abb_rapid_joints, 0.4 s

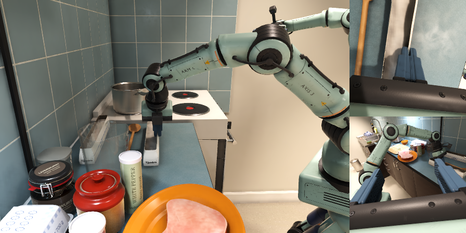R joints 20 7 20 88 59 98 77, 318 -83 1261, -19 98 -11, 98 20 1, 94. L joints 39 27 18 74 1 57 107, 461 395 947, 31 -29 -91, -69 -72 0, 3. Torso joints 309. Camera -114 935 1274, 64 -70 -33, -74 -68 0
T_ROB_R: MoveAbsJ [19.8,7.3,19.7,87.7,59.3,98.3,77.0], vmax, fine, tool0;
T_ROB_R: g_MoveTo 94.0;
T_ROB_L: MoveAbsJ [38.5,26.5,18.1,74.4,0.6,57.4,106.9], vmax, fine, tool0;
T_ROB_L: g_MoveTo 2.5;
Set_torso [308.9];

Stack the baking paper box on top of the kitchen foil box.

T_ROB_L: MoveAbsJ [34.5,27.0,17.3,68.9,-1.8,58.8,109.7], vmax, fine, tool0;
T_ROB_L: g_MoveTo 0.0;
